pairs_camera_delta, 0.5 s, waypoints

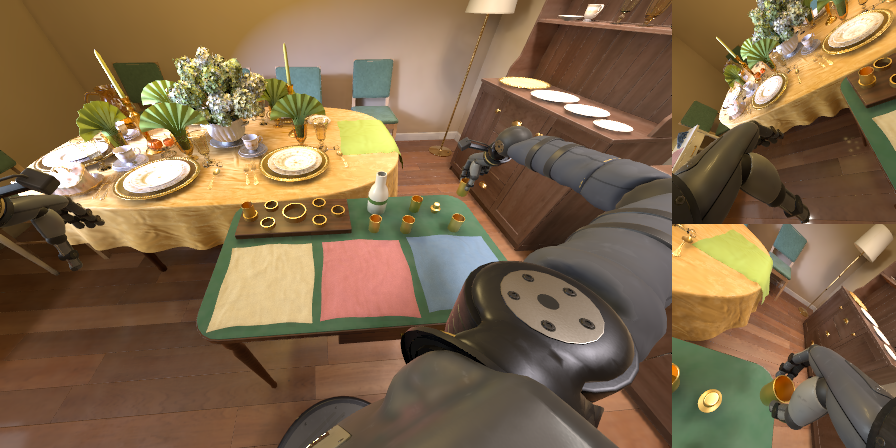R 446 -141 766, 0 70 71, 23 -69 69, 30, tips 15 23 124, 25 68 126, 6 68 125, -10 42 56, -22 42 51. L -489 33 438, 0 71 71, 39 65 -65, 96, tips 15 12 123, 21 -106 124, 4 -106 125, -13 -107 122, -28 -104 102. Base. Head -38 45. Camera 1356, 0 -71 -71

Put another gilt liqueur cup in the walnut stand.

R: position x=-74 y=+7 z=-46 rotation rx=-0.3 ry=-4.0 rz=-4.2 grip=-15 thumb thumb_x=+2 thumb_y=+17 thumb_z=-4 index index_x=-2 index_y=-10 index_z=-2 middle middle_x=+0 middle_y=-8 middle_z=-3 ring ring_x=+0 ring_y=+2 ring_z=-1 little little_x=+0 little_y=+0 little_z=+0 | L: position x=+0 y=+0 z=+0 | base forward=+0 left=+0 turn_left=+0.0
